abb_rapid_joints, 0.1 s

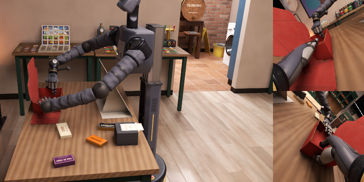R joints 51 53 -71 85 118 -47 -75, 517 -194 43, 9 22 -97, 18 96 23, 5, tips 16 27 125, 22 48 124, 6 47 124, -10 44 56, -22 42 51. L joints 51 19 -66 45 130 -64 -89, 558 28 8, -15 -49 -86, -11 87 -48, 28, tips 56 -104 74, 26 -140 101, 5 -154 102, -17 -145 98, -40 -122 85. Torso joints 682. Base. Camera 679 1772 790, -34 -87 -35, -94 35 5
T_ROB_R: MoveAbsJ [50.8,53.5,-71.5,85.3,118.2,-46.8,-75.2], vmax, fine, tool0;
T_ROB_R: g_MoveTo 5.4;
T_ROB_R: Set_thumb [15.9,27.2,124.7];
T_ROB_R: Set_index [22.1,47.7,124.4];
T_ROB_R: Set_middle [6.1,47.4,124.4];
T_ROB_R: Set_ring [-10.0,43.9,55.5];
T_ROB_R: Set_little [-22.4,41.9,50.6];
T_ROB_L: MoveAbsJ [51.3,19.1,-66.3,45.3,129.8,-64.0,-88.6], vmax, fine, tool0;
T_ROB_L: g_MoveTo 28.4;
T_ROB_L: Set_thumb [56.3,-103.7,74.3];
T_ROB_L: Set_index [26.3,-140.5,100.8];
T_ROB_L: Set_middle [4.7,-153.8,101.9];
T_ROB_L: Set_ring [-17.3,-144.5,97.6];
T_ROB_L: Set_little [-39.8,-122.5,85.2];
Set_torso [682.4];
Set_base [0.0,0.0,0.0];

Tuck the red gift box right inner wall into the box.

T_ROB_R: MoveAbsJ [51.4,52.9,-72.4,84.5,117.7,-47.9,-72.9], vmax, fine, tool0;
T_ROB_R: g_MoveTo 0.0;
T_ROB_R: Set_thumb [17.1,44.1,120.2];
T_ROB_R: Set_index [21.4,44.6,123.1];
T_ROB_R: Set_middle [5.5,42.3,121.7];
T_ROB_R: Set_ring [-9.9,42.9,55.7];
T_ROB_R: Set_little [-22.1,41.9,50.6];
T_ROB_L: MoveAbsJ [52.2,19.8,-68.9,46.5,131.6,-62.9,-88.5], vmax, fine, tool0;
T_ROB_L: g_MoveTo 31.2;
T_ROB_L: Set_thumb [59.1,-101.1,76.9];
T_ROB_L: Set_index [26.6,-143.9,96.3];
T_ROB_L: Set_middle [4.8,-153.8,101.9];
T_ROB_L: Set_ring [-17.2,-144.0,98.0];
T_ROB_L: Set_little [-39.9,-122.4,85.3];
Set_torso [681.2];
Set_base [-0.1,0.0,0.0];
